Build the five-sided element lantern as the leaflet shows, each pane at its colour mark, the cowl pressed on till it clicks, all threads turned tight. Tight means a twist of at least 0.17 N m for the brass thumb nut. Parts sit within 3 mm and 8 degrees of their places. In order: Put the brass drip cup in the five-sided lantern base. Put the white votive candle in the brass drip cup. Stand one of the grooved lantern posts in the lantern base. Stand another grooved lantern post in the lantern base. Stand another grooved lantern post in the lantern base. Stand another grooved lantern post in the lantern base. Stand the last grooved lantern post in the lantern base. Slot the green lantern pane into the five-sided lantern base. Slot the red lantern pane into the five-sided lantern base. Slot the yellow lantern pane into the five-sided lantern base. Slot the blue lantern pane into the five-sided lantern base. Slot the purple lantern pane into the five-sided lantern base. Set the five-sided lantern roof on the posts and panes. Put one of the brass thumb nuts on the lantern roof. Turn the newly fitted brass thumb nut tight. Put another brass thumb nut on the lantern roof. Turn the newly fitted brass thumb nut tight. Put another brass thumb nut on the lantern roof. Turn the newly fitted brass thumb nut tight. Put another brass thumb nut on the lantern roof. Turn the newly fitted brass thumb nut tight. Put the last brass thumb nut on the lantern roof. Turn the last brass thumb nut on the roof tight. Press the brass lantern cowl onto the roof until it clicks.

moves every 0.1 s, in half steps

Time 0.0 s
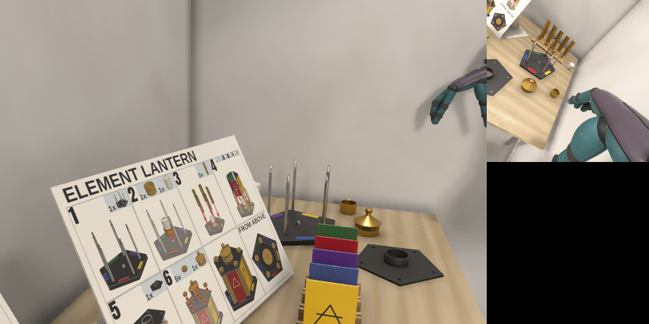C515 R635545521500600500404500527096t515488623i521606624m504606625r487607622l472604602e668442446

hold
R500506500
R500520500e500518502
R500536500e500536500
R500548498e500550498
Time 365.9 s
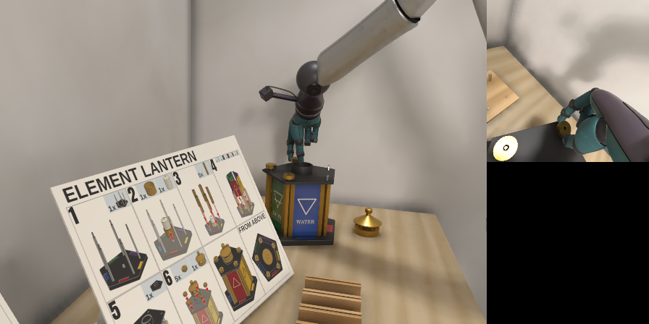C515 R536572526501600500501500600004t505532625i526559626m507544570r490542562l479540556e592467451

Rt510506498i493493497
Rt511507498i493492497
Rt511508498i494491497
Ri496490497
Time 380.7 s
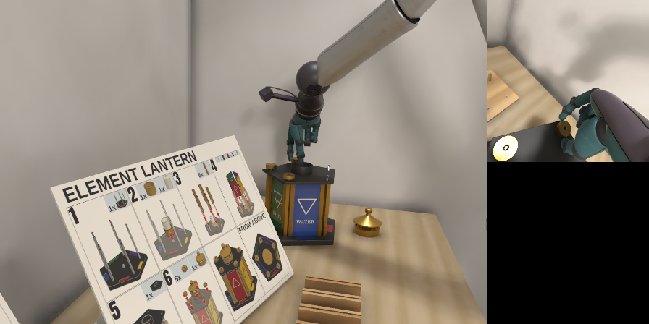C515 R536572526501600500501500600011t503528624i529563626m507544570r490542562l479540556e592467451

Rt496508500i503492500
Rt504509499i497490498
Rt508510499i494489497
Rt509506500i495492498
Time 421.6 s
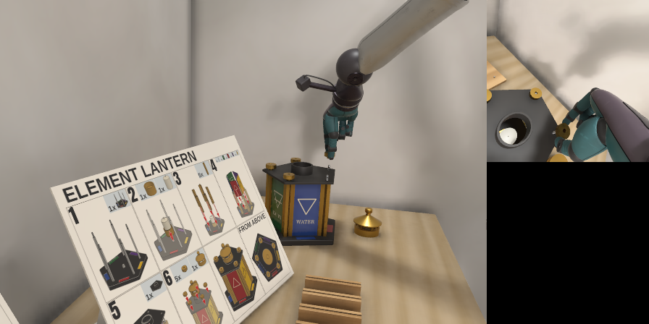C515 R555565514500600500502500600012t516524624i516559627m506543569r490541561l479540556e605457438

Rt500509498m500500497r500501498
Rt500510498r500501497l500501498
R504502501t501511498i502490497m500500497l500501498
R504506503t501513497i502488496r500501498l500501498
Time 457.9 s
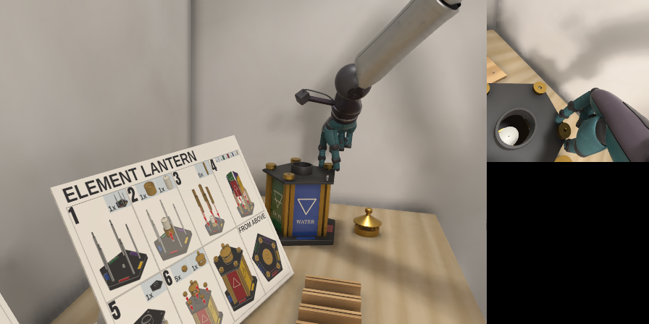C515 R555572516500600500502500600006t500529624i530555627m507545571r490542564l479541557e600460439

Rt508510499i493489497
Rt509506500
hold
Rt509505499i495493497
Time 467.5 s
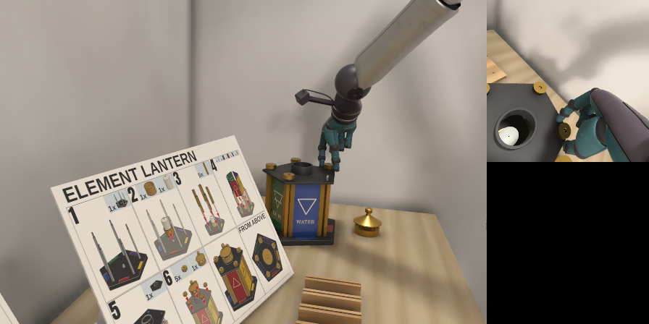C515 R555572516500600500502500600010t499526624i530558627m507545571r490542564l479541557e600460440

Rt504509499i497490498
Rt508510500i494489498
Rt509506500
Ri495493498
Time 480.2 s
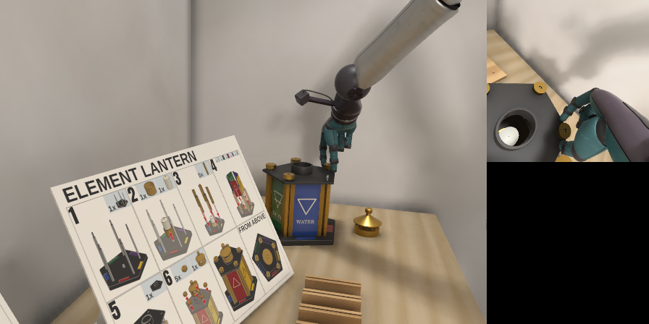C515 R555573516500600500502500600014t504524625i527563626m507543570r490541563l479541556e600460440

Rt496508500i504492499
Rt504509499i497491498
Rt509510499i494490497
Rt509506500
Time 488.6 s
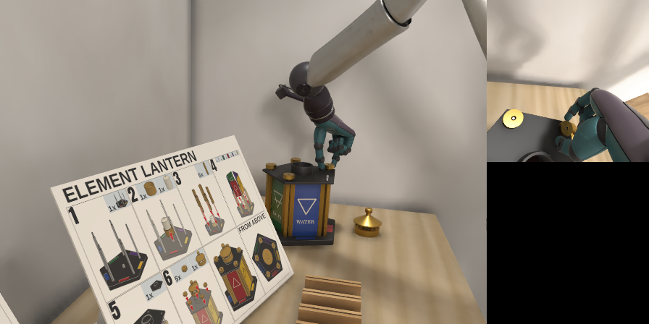C515 R554572515500600500578500563018t516524624i516570625m507544566r490541558l478541553e583470441

Ri499499500m500500506r500499506l500499504
Rm500500505l500500503
Rm500500502r500501503l500500502
Rm500500502r500500502
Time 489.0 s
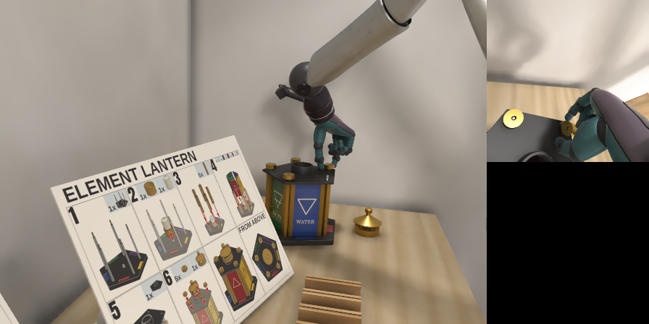C515 R554572515500600500578500563018t515523624i515570625m507543573r490540564l478540557e583470441

Rr500500502l501500501
Rl501500501
hold
Rl500499501
R507500497
R511500496498502500500
hold
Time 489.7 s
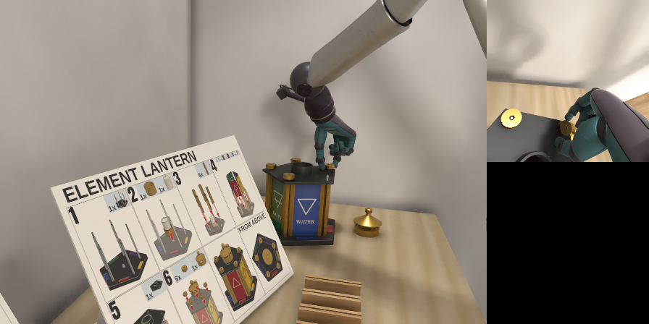C515 R555573514500600500578500563018t515523624i515570625m507543574r490540566l478539560e584469441

R507498497
hold
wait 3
Rt500504500i500496500
hold
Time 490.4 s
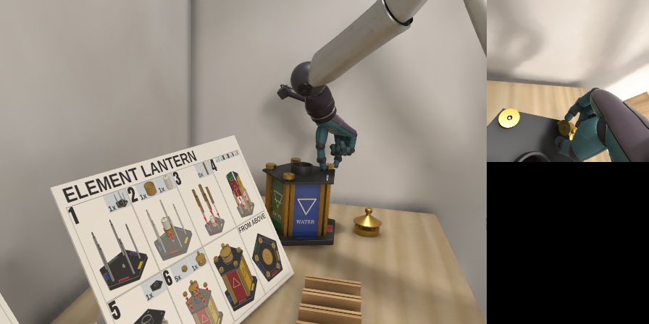C515 R555572514500600499578501562015t516525624i515568625m507543574r490540566l478539560e584469441

Rt499504500i500496500
Rt499503500i500496500
Rt499503500i500496500
Rt500499500i500498500
Rt501515496i502486496m500501499r500500498l501500499
Rt503530488i505472487m500500497r500500497l501500497
Rt505540481i508464480m500500497r500500497
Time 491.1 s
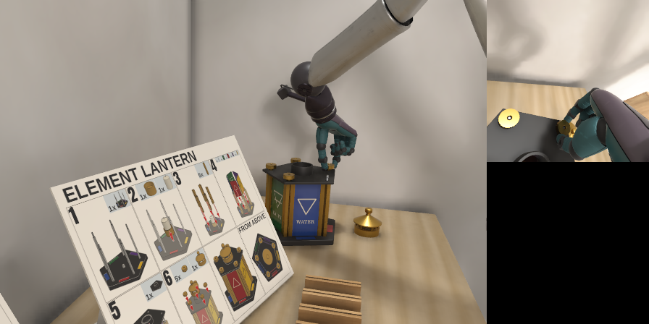C515 R555573514500600499578501562009t515529624i516563625m507544573r490540564l479539558e584469441

R502498500m500500497r500500497l501500497
Ri506464481m500500497r500500497
Rt508534484i506468484m500500497r500500497l501501498
Rt508529488i505473488m500500497r500500497l500500498
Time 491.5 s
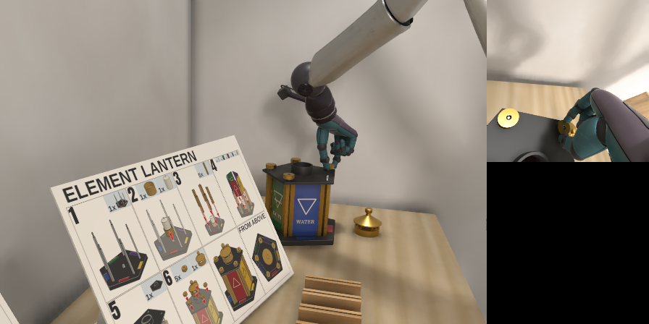C515 R556573514500600499578501562006t512531623i516562625m507543569r490540561l479539555e584469441

Rt509532486i506469485m500500497l500500498
Rt508536483i506466482m500500497r500501497l500500498
Rt509538482i507464481m500500497l500501498
R500498502502502500500
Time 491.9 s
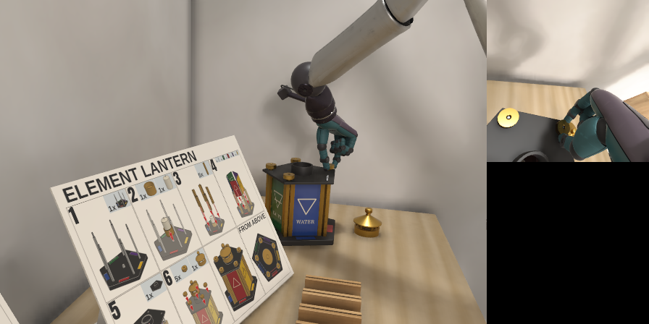C515 R556573514500600499578500563007t513531623i516562625m507544565r490541558l479540552e584469441

R500498502502512500500m500501498r500501499l500501499
R499498504500524500500t509537481l500501499
R499498504500532500500
R499498504500534500500t511537482r499501499l500501499
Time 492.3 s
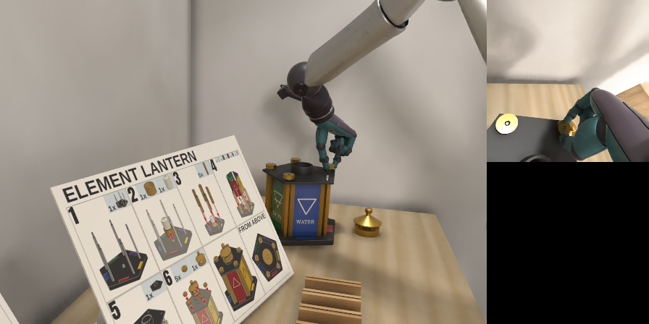C515 R555573514500600500584500554007t510531623i516562625m507545563r490542557l478541551e582471442

R499498504500536500500
R500498502500534500500
R500498502t515537481i507465481r500501500
R500498502500512502500
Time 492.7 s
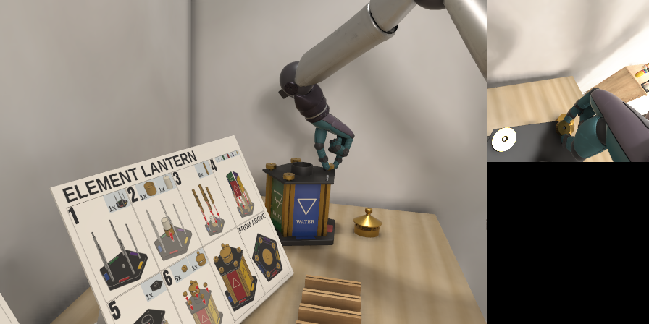C515 R555573514501600499593499537005t509532623i515561624m507545563r490543556l478542551e579474444

hold
hold
Rt515534484i507467483
R501496506t508517495i503483494
R501496504t500499500i500501500
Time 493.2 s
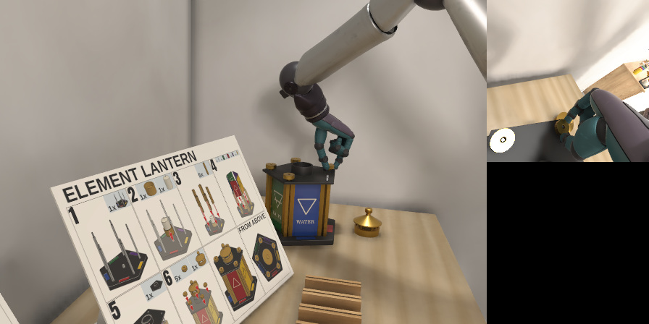C515 R555573514500600499593500536006t510532623i515562625m507544563r490543556l478542551e579474444

Rt500498500i500502500
Rt500497499i500504500
Rt503493500i500506500m500500502r500499502l500499502
Rt505493501i500507500m500499507r500498504l500499503
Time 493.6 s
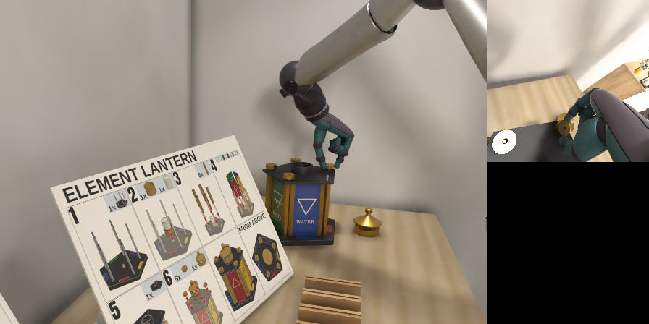C515 R555572514500600500593500536015t511526623i515568625m507544564r490542557l478541552e579474444

Rt505495501i500503500m499499509r500498507l501498506
Rt503499501l501500504
R502500500m500500504r500500503l500500502
R500502502r500500502l500500502
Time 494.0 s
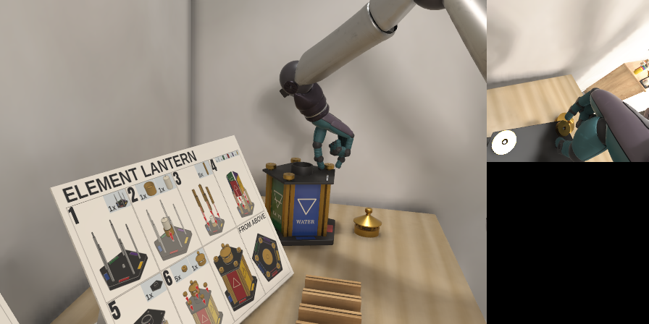C515 R555572514500600500593500536019t515523624i515570625m506543572r490541563l478540556e579474444

R499502504m500500502r500500502
hold
Rr500500501l501500501
hold
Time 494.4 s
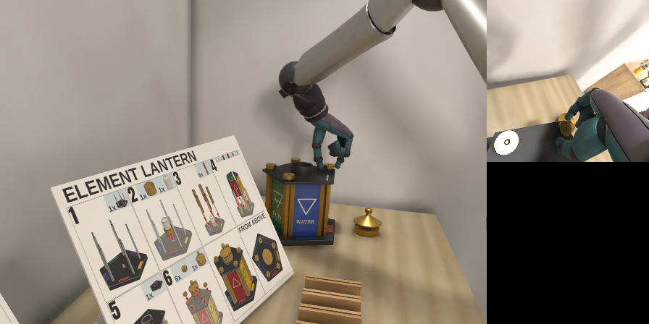C515 R555573515500600499593500536018t515523624i515570625m506543574r490541565l479540558e578474445

Rl500500501
Rl500499501
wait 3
Rt500504500i499497500
hold
Rt500504500
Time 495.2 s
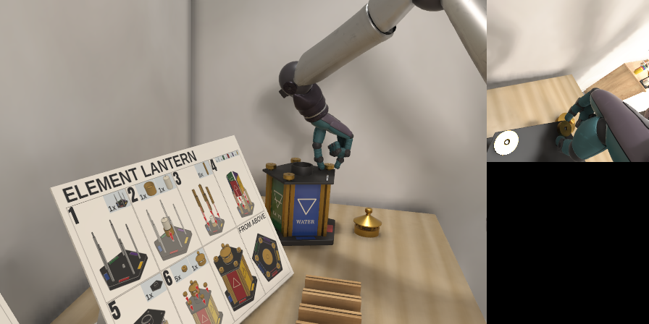C515 R555573515500600499593500536014t515526624i515568625m506543574r490541566l478539559e578474445

Rt500504500i500496500
R502498500t500499500
Ri500496500
R502498500i500496500
Ri500496500
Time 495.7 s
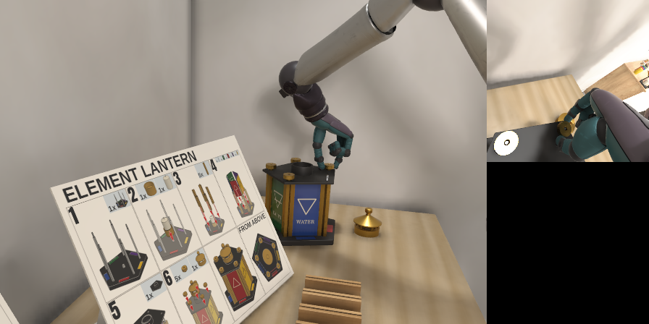C515 R555573515500600499593500535013t515526624i515564626m506543574r490541566l478539559e578474445

Rt501510498i501492498
Rt503525492i504477491m500500497r500500498l501501498
Rt504537484i507465482r500500497
Rt505538482i508464480m500500497r500500497l501500497
Rt506539482i508463480m500500497r500500497l500500498
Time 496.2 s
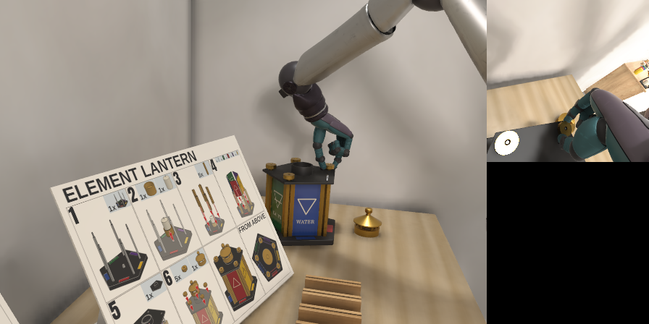C515 R555573515500600500593500536008t513530624i515562625m506543571r490541563l479539557e578474445

Rm500500497r500500497l500500498
Rm500500497r500500497l500500498
Rm500500497r500500497l501501498
hold
Rm500500497r500501497l500501498
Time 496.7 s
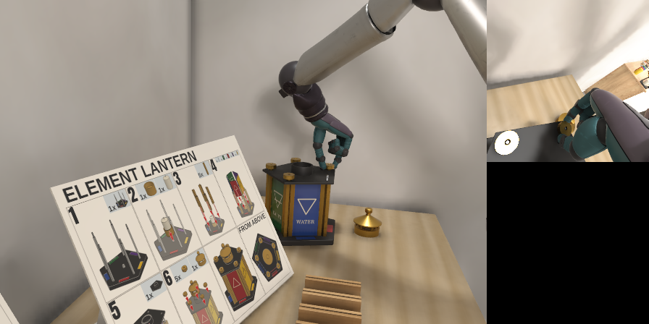C515 R555573515500600500593500536008t513530624i515562625m506543566r490541559l479540554e578474445

hold
R502498498500508500500
R502498498500518500500m500501498r500501499l500501499
R502498500500528500500
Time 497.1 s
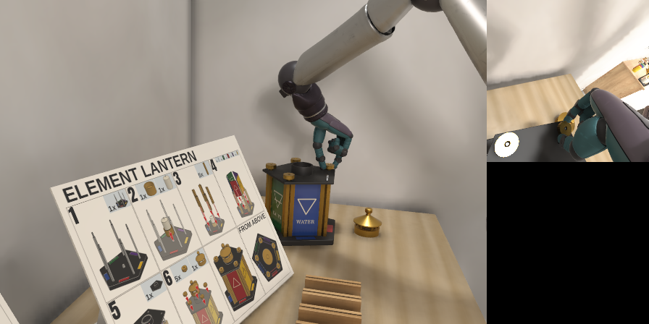C515 R555573515500600500595500532008t513530624i515562625m507544564r490542557l478541552e578475445

R502498500500534500500
R502498498500536500500
R502498498500536500500t510539481m500501500r499501499
R503498496500528500500
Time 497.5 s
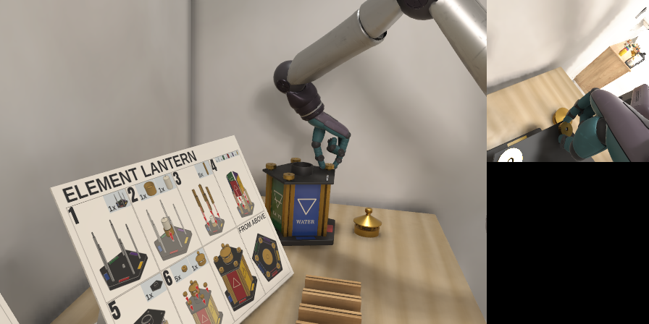C515 R555573515500600500599500512008t512530624i516562625m507545563r490542556l478542551e575478448

hold
hold
hold
Rt511539481
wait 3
R502498498500516500500
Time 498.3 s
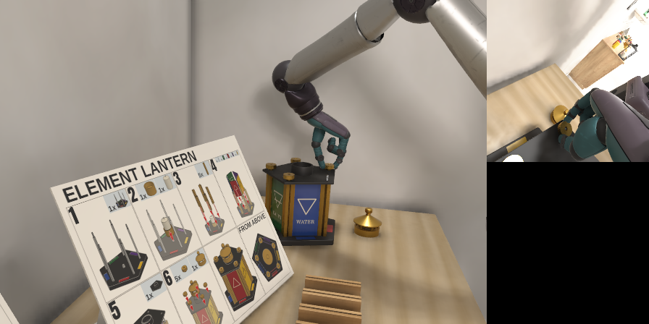C515 R555573515500600500600500505009t512530624i516562625m507545563r490543556l478542551e575479449

R502498498500532500500
R502498498500544500500t512539481i507464481
R502498500500544500500
R502498498500532500500
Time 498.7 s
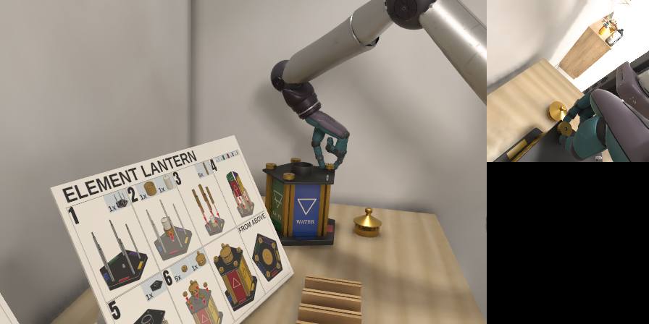C515 R555573515500600500599500484008t510530623i517562625m507545563r490543556l478542551e573482452

R500498498t516539481
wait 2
Rt514530488i503473487
Rt505511498i500490497
Rt500499500i499501500
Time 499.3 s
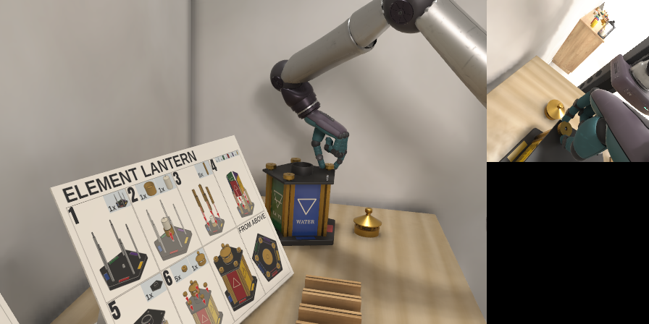C515 R555573515501600500597499478008t509530623i518562625m507545563r490543556l478542551e573483453

Rt500497500i499503500
Rt500495500i500504500
Rt504493500i499506500m500499505r500498504l501498503
Rt505495501i498507500m500498507r500499504l500499502
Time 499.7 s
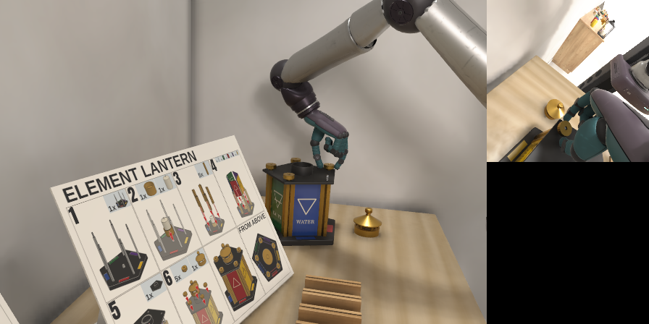C515 R555572515500600500597500477016t509525624i517567625m507545564r490542557l478541552e573483453

Rt505499501i498503500m500498507r500498507l500498505
Ri499500500m500500506
Rt502501500r500500503l500500503
Rm500500502r500500502l501500502
